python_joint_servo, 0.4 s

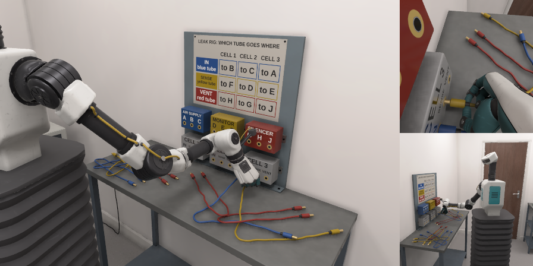R joints 23 34 63 8 -72 122, 496 -596 43, 58 7 -81, -45 -80 -39, 0, tips 15 37 106, 19 55 108, 7 45 63, -10 42 56, -22 42 51. Torso joints 442. Base. Camera -532 -795 636, 87 35 -36, 38 -93 1
arm.servo_j([0.402, 0.591, 1.092, 0.146, -1.264, 2.132])
arm.gripper.move(0.000)
arm.move_thumb(0.015, 0.037, 0.106)
arm.move_index(0.019, 0.055, 0.108)
arm.move_middle(0.007, 0.045, 0.063)
arm.move_ring(-0.010, 0.042, 0.056)
arm.move_little(-0.022, 0.042, 0.051)
torso.move(0.442)
base.move(0.000, 0.000, 0.000)

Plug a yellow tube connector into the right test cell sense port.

arm.servo_j([0.451, 0.579, 1.042, 0.127, -1.252, 2.114])
arm.move_thumb(0.018, 0.045, 0.102)
arm.move_index(0.021, 0.045, 0.103)
arm.move_middle(0.007, 0.044, 0.063)
arm.move_ring(-0.010, 0.043, 0.056)
arm.move_little(-0.021, 0.041, 0.051)
